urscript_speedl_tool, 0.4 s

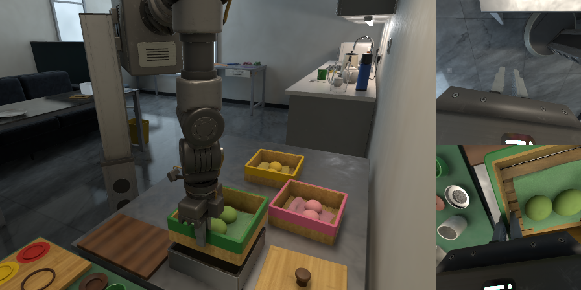R -37 428 499, 1 100 1, 45 -1 89, 9. L -128 327 1483, -1 100 0, -65 -1 -76, 16. Base. Camera 548, 0 38 93, 100 1 0

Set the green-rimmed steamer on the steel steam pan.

speedl(in_tool([0.001, -0.020, 0.029, 0.00, 0.00, 0.00]), a=5) # right
rq_move(255) # right
speedl(in_tool([0.000, 0.000, 0.000, 0.00, 0.00, 0.00]), a=5) # left
rq_move(217) # left
set_base([0.000, 0.000, 0.000])
